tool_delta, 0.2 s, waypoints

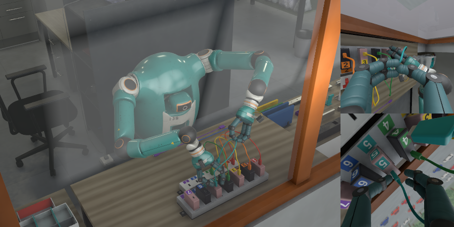R 142 1127 1176, 47 85 -26, 88 -48 -1, 25, tips 0 -19 144, 12 23 146, -12 25 147. L 220 974 1247, -43 71 -56, -66 -67 -34, 0, tips 0 7 130, 12 -4 131, -12 -3 130. Base. Camera 1233, -2 55 83, 100 4 0

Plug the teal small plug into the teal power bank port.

R502501493500500500507t500490503i500499500m500498500 L500500500500499501501t500488492i500510494m500510494 B500500500
